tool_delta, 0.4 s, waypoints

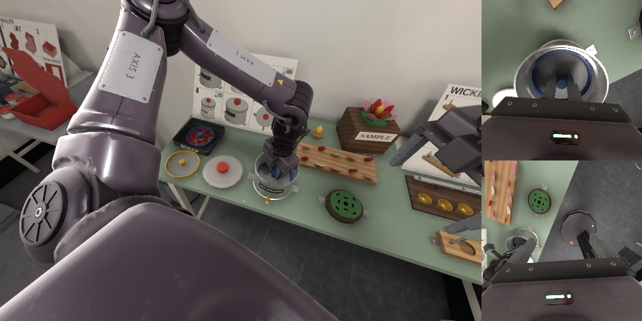R 294 264 146, 0 100 -1, 18 0 -98, 110. L 116 518 350, 0 100 0, 51 0 -86, 21. Camera 581, 0 79 61, 100 0 0

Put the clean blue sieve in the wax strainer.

R500500500 L500500501500500500513
